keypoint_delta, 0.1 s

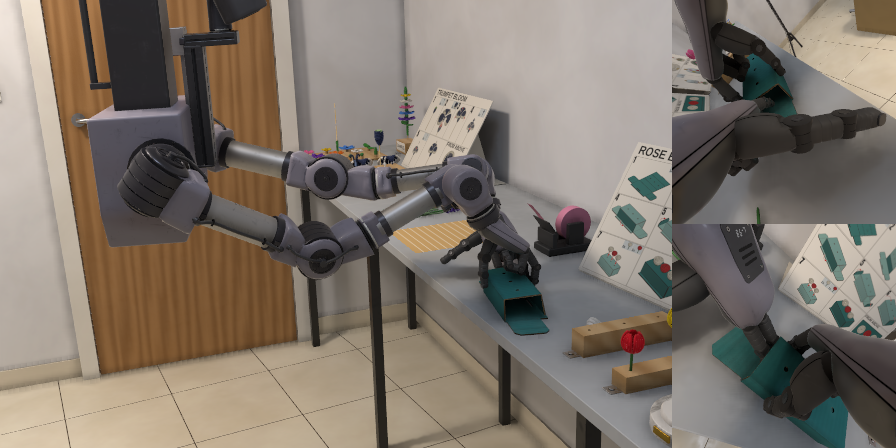R 299 584 1503, -13 99 -7, 98 14 16, 75, tips 18 13 125, 26 104 125, 5 102 125, -11 41 63, -27 38 57. L 305 617 1626, 6 99 15, -23 -13 96, 96, tips 111 -8 76, 30 -142 98, 5 -155 100, -11 -38 59, -27 -36 54. Base. Camera 1419, -2 28 96, 100 6 0

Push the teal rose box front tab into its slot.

R500501501513502502484498497t502515498i500495502m500495500r500500500l500500500 L498505499497495507497503508t500500500i500499499m500510511r500500500l500500500 B500500500
